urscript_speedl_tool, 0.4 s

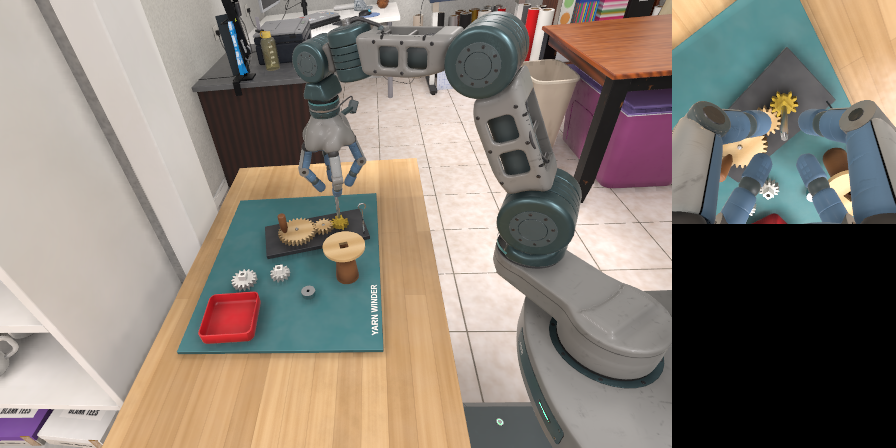R -52 459 723, 0 100 0, 18 0 -98, 40, tips 0 -29 158, 31 0 158, 0 30 158, -30 0 158. Base. Camera 607, -7 62 78, 99 10 0

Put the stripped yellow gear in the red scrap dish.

speedl(in_tool([-0.001, -0.001, 0.140, 0.00, 0.00, 0.00]), a=5)
rq_move(198)
set_thumb([0.000, 0.002, 0.000])
set_index([-0.001, 0.000, -0.001])
set_middle([0.000, 0.001, -0.001])
set_ring([0.000, 0.000, -0.001])
set_base([0.000, 0.000, 0.000])
